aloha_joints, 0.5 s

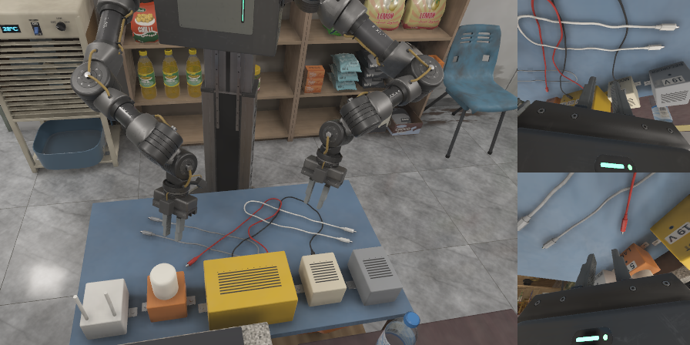R joints 62 2 -88 65 -66 -46 165, 585 -32 87, 38 -5 -92, 37 92 11, 29. L joints 37 60 -59 117 -61 -36 102, 446 340 137, 35 -14 -93, 39 92 1, 28. Torso joints 856. Base. Camera 1202 229 937, -73 -5 -69, -12 99 6
[0.645, 1.054, -1.024, 2.038, -1.057, -0.633, 1.776, 0.26, 1.078, 0.042, -1.531, 1.139, -1.145, -0.804, 2.883, 0.27, 0.856, 0.000, 0.000, 0.000]

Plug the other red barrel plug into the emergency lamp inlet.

[0.638, 1.088, -1.016, 2.046, -1.037, -0.587, 1.720, 0.26, 0.967, -0.197, -1.341, 0.689, -0.897, -0.927, 2.604, 0.27, 0.855, 0.000, 0.000, 0.000]
